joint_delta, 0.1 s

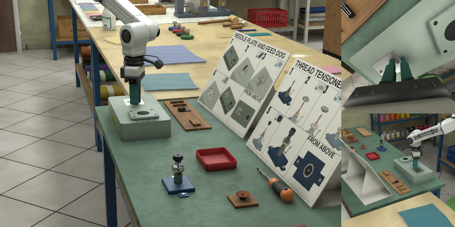R joints -48 87 119 101 -80 -62 148, 735 -1 76, -1 1 -100, -41 -91 0, 17. Torso joints 560. Camera 412 -1817 638, 23 92 -32, 97 -24 -1

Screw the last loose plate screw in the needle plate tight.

R500498499502507498400500
